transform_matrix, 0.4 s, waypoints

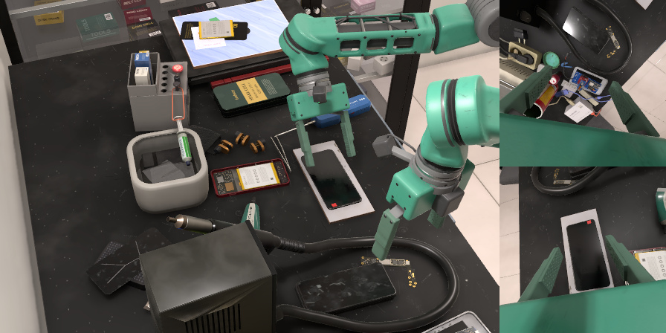R 322 -261 824, 23 65 -73, 95 -33 0, 77. L 467 54 1002, 7 -8 -99, -100 4 -7, 104. Base. Camera 1037 434 1807, -42 -56 -71, -79 61 -2
right matrix: 0.234 0.946 0.226 0.322 0.687 -0.325 0.650 -0.261 0.688 0.003 -0.725 0.824; gripper: 0.077
left matrix: -0.050 -0.996 0.069 0.467 -0.996 0.045 -0.078 0.054 0.074 -0.072 -0.995 1.002; gripper: 0.104
base: 0.000 0.000 0.000

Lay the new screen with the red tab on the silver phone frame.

right matrix: 0.234 0.946 0.225 0.305 0.686 -0.324 0.651 -0.308 0.689 0.002 -0.725 0.880
left matrix: -0.050 -0.996 0.069 0.467 -0.996 0.045 -0.077 0.054 0.074 -0.073 -0.995 1.002
